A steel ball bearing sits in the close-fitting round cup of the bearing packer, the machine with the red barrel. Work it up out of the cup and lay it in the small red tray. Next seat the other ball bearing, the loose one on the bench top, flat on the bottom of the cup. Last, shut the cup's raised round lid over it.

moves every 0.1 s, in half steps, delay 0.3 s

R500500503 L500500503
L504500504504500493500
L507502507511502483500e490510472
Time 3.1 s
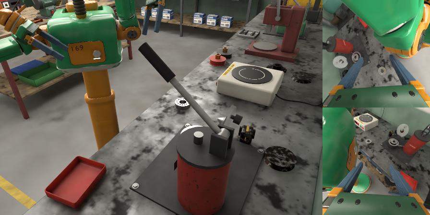C534 R422580448574566510516498401080e345580438 L492577489481584449444534576080e470522481

L510504509517502475500e491518456
L513504509521502471500e489524449
L515502511523504469500e491528448
L515502511524504471500e495532449
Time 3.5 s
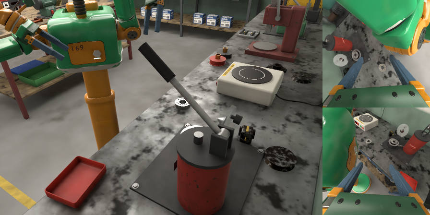C534 R422580448574566510516498401080e345580438 L493577490491589456448534579080e468524476

L516502512524504474500e497536451
L517502511524504474500e499538453
L517502511526506472500e502542453
L517502511527506473500e505546453
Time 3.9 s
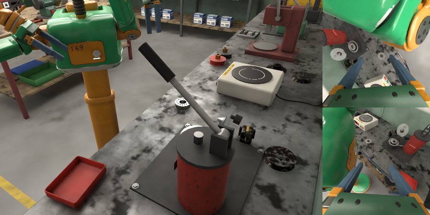C534 R422580448574566510515498401080e345580438 L496577492511596473458529586080e466531465

L519500509527506473500e510550457
L519500509527504476500e512554460
L519500506529504478500e515558463
L520500505529506478500e521560465
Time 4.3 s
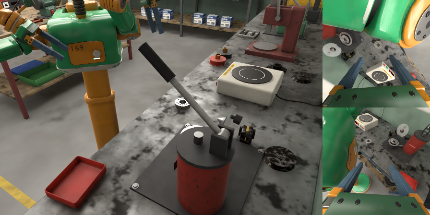C534 R422580448574566510515498401080e345580438 L500577493531595492467518592080e466542454

L520500505530506479500e516562471
L521500503532506480500e515568475
L521500501530508482500e513570480
L521502498532508483500e507574487
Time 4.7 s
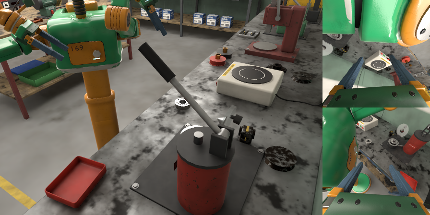C534 R422580448574566510516498401080e345580439 L504577494547587512472502596080e470555447

L522502496533508484500e494576492
L525502493532508486500e496580496
L525504488532510489500
L525506485534512490500
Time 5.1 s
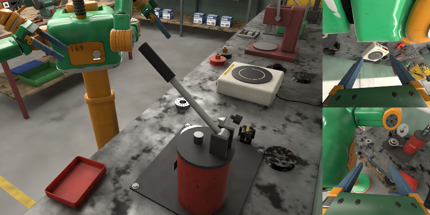C534 R422580448574566510516498401080e345580438 L509577493560574531476480595080e471572443

L528506482534514493500
L529508478534516496500
L529510472532518497500
L528510469533520500500
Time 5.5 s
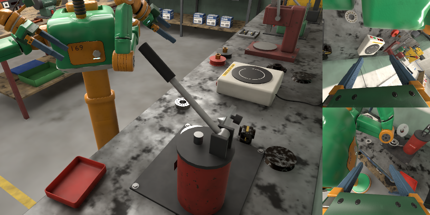C534 R422580448574566510516498401080e345580439 L513578490567561542480460590080e470585444

L528512466531522502500
L527514465531522502500
L527516462530524503500
L527516462528526504500e498532523
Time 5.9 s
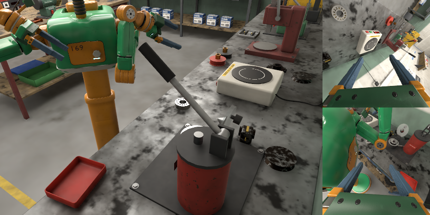C534 R422580448574566510516498401080e345580439 L520579483574548548490438578080e470600449

L525516461527526503500e499528521
L525516461527528503500e497526521
L524518459527528503500
L522520458524528503500
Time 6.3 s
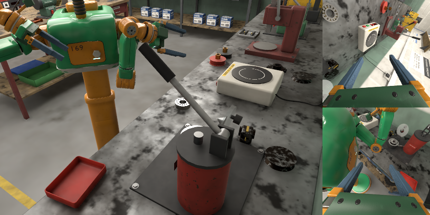C534 R422580448574566510516498401080e345580439 L526583473582537544505419559080e469610457

L522520458524530503500
L521520460526530502500
L520520458527530500500
L518520460527530500500
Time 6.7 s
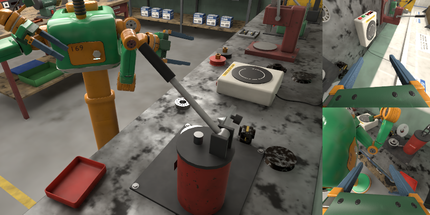C534 R422580448574566510516498401080e345580438 L531587463589531533517409539080e467615462

L518520460525528499500
L517522458525528499500
L515522460525530499500
L514522461524530498500
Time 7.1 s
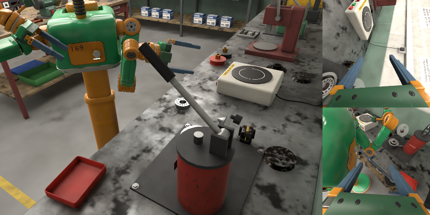C534 R422580448574566510516498401080e345580438 L535592454595524520522403514080e467620468

L513522463525530496500
L511522464527528497500
L510524463527528497500
L508524464525528496500e520512529
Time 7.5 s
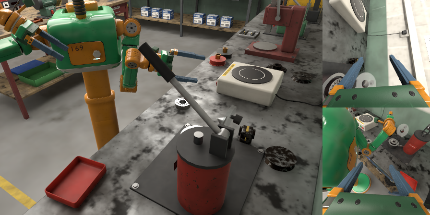C534 R422580448574566510516498401080e345580438 L537596446598521505521402493080e468623472

L507524466527528495500
L506526467528528496500
L503528470530526497500e504506520
L503526473530526497500e504506520
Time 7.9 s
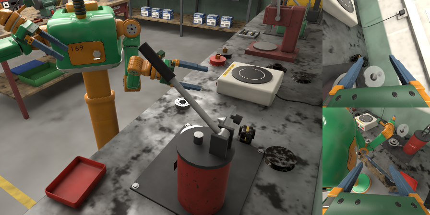C534 R422580448574566510516498401080e345580439 L539602436598518488513407466080e471626480

L500526473528526496500
L500526473530524497500
L499528475530524497500
L498528479530524497500
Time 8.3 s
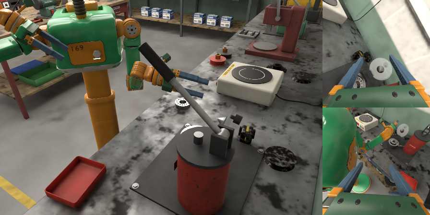C534 R422580448574566510516498401080e345580439 L540608429595519474501417444080e473628485

L496528480531524499500
L496528480533524500500
L495528485533524500500
L494528486533522500500
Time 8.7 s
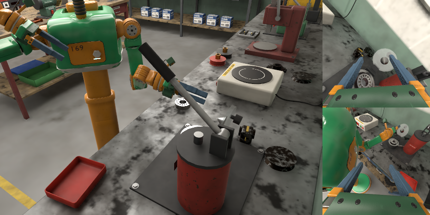C534 R422580448574566510516498401080e345580439 L540614424590524464490430429080e476628487

L494528486531522502500
L492528488531522502500
L491528489533520503500
L491526489533520503500
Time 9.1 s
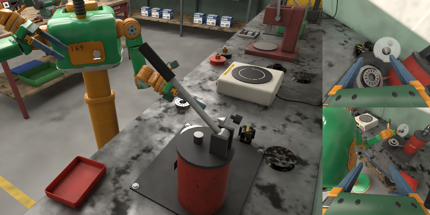C534 R422580448574566510516498401080e345580439 L539620420584533457477450417080e481628489

L491526492534520504500
L490528493534520504500
L488526495533520506500
L489524498533518506500
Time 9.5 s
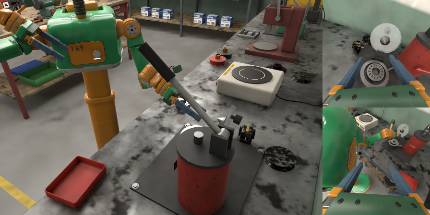C534 R422580448574566510516498401080e345580439 L537627417576548455463475411080e487626487

L490522499529516507500
L493518499523512505500
L494510500514508502500
L496504502506504503500
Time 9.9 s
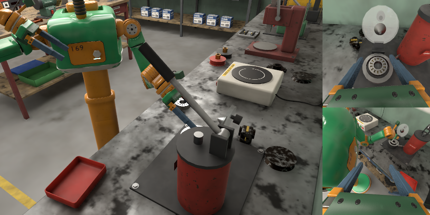C534 R422580448574566510516498401080e345580439 L535632416569560459453493412080e490625485

hold
hold
hold
hold
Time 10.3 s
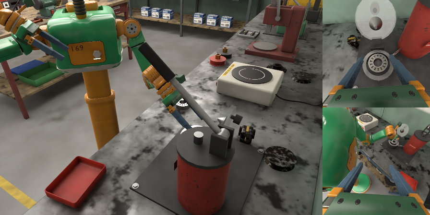C534 R422580448574566510516498401080e345580439 L534634416566565461449500414080e491623482

hold
hold
L499500504
hold
L500498503
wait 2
L500504500
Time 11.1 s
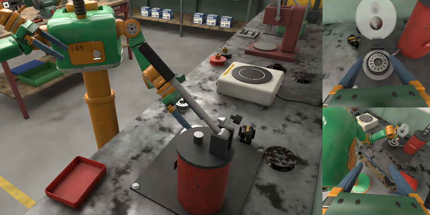C534 R422580448574566510516498401080e345580439 L534634416566565461449500414080e491623483

L501512499
L503522497500502500500
L504530496
L503532497
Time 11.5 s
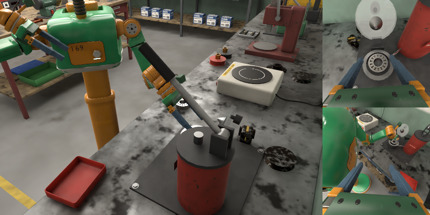C534 R422580448574566510516498401080e345580439 L534635416566565461449500414080e491623482

L500528500
L499518501
L500508503
L500502503
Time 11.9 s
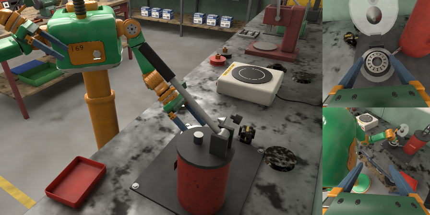C534 R422580448574566510516498401080e345580439 L535642415565565461448500414080e491624485

hold
L499500501500500500460
L499500501500500500460
L500500503500500500460
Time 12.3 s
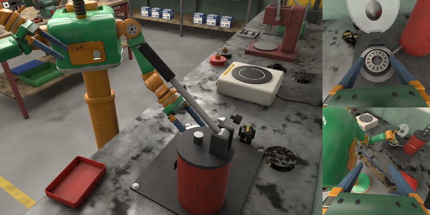C534 R422580448574566510516498401080e345580439 L535643415565565461448500414080e491624485

L500500503500500500490
L500500503500500500490
L500500503500500500490
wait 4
L500486503
L496472502
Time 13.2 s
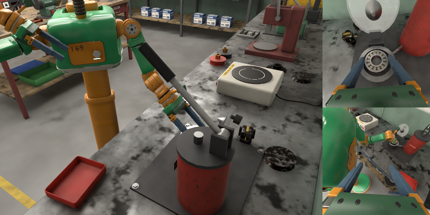C534 R422580448574566510516498401080e345580439 L535643415565565461448500414072e491624485

L479458494500506500500e495496479
L457454485499514499500
L427468473499522499500
L405488464499528499500
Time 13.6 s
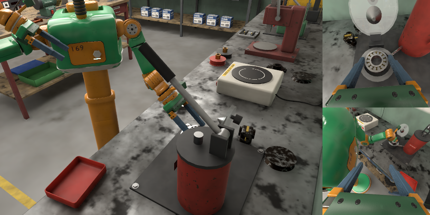C534 R422580448574566510516498401080e345580439 L533638414564565460447500415072e491624483

L398500460500532500500
L397506462499532501500e467506491
L395510460499532501500e464506492
L395510460499532501500e468502490
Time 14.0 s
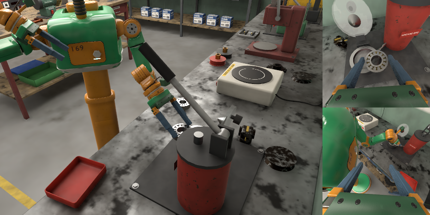C534 R422580448574566510516498401080e345580438 L518635408558564450434501425072e488624481

L395510463499534501500e473500488
L395512463499534501500e473500488
L395512463499534501500e471496484
L395510463499532501500
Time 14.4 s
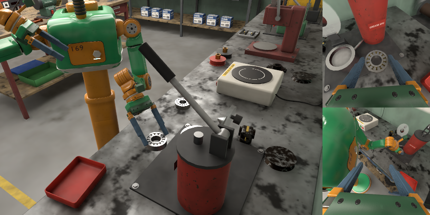C534 R422580448574566510516498401080e345580438 L493637398543565437417501444072e479625478

L392510463499532501500
L392510463499534501500
L394510465499534501500
L395510466499534501500
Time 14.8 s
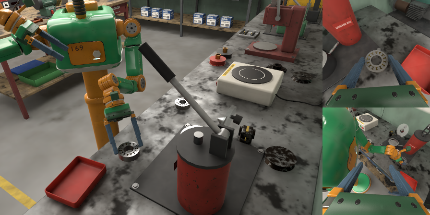C534 R422580448574566510516498401080e345580439 L470640390528565429407501464072e473624474

L395510466499532501500
L401508469497532503500
L421504476499526504500e486478471
L444502484500518503500e496478472
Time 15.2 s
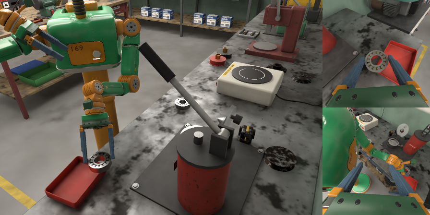C534 R421580448574566510516498401080e345580439 L448644381511565425401501487072e467620468

L469500493499512501500e502486480
L489498500e507492490
hold
hold
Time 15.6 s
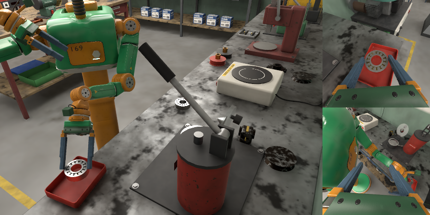C534 R421580448574566510516498401080e345579438 L435645377500565424400500500072e465617464

hold
hold
L500510500
L503524497
L501532499
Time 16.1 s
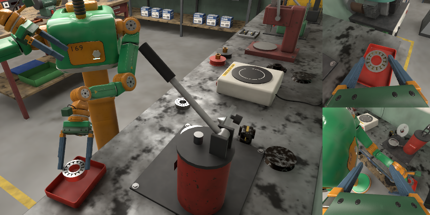C534 R421580448574566510516498401080e345580439 L435645377499565424400500502072e466616463

L501534501
L502532504
L502528504
L502518504
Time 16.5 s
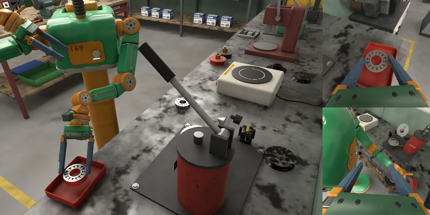C534 R421580448574566510516498401080e345579439 L435650376499565424400500502072e465616463

L502506504500500500510
L502506504
hold
hold
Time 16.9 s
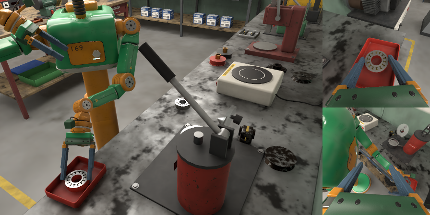C534 R421580448574566510516498401080e345580439 L434655376499564423400500502072e465616464

hold
hold
hold
hold
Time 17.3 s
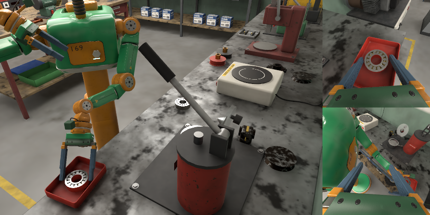C534 R421580448574566510516498401080e345580439 L434656376498565424400500502080e464616464

L504498504
hold
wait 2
L501486501
L504470504500498500500
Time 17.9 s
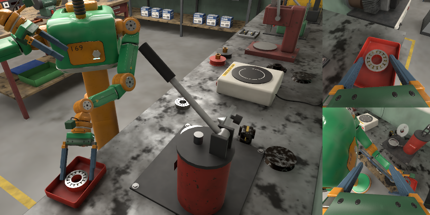C534 R421580448574566510516498401080e345580439 L435656376498565424400500502080e465617464

L518456513500492500500
L535452524500484500500
L557468536500474500500
L574490546500466500500
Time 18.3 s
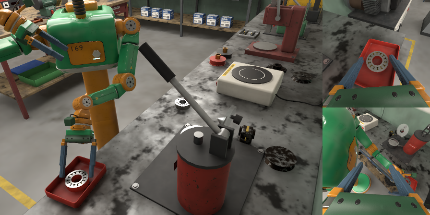C534 R421580448574566510516498401080e345580439 L436650377500565424400500499080e466617464

L581500550501462499500
L581502553503460500500
L580502552503460500500e503518530
L580502552501460499500
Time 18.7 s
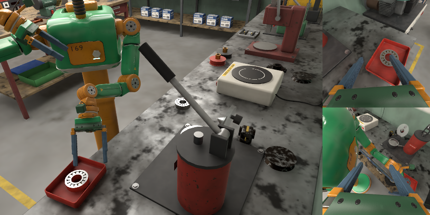C534 R422580448574566511516498401080e345580439 L450646386517565426403499478080e470621469

L579502553501460499500
L580502555501460499500
L580502555503458497500
L579500556504460498500
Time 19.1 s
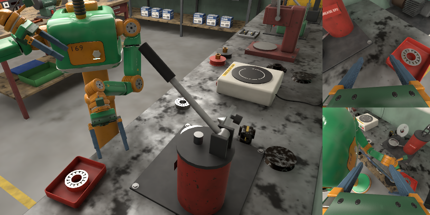C534 R421580448574566510516498401080e345580439 L466646397536566434413499452080e472625476

L577500558503460500500
L576502559501460499500
L572502564501460499500e493508526
L568502571503460500500e474510531
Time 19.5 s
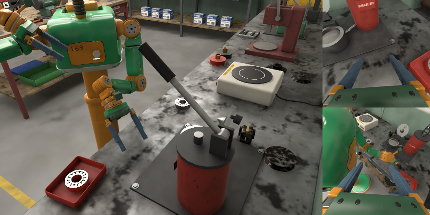C534 R422580448574566510516498401080e345580439 L483646408552567447430499429080e475626481

L561502575503460500500e463508534
L557500580501460499500e455506534
L550500584501458499500e446502535
L545502587503458497500e456498530
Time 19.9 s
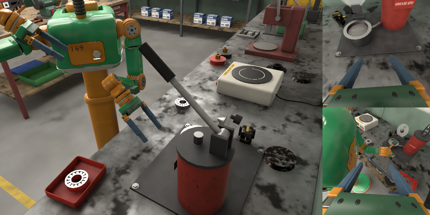C534 R422580448574566510516498401080e345580439 L496646421563568462449499414080e474628486

L542502587503460497500e477498528
L540500589501460499500e490500523
L538500589503460500500e487500520
L538500586503460500500e489498517
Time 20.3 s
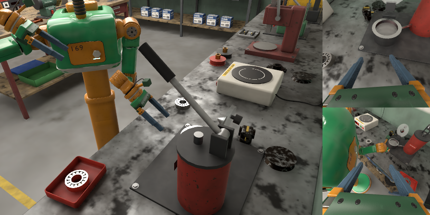C534 R421580448574566510516498401080e345580439 L507646440571568484479499402080e464629495

L538500586501460499500e489498515
L536500588501460499500e491498513
L535500589503460500500
L535500589503460500500
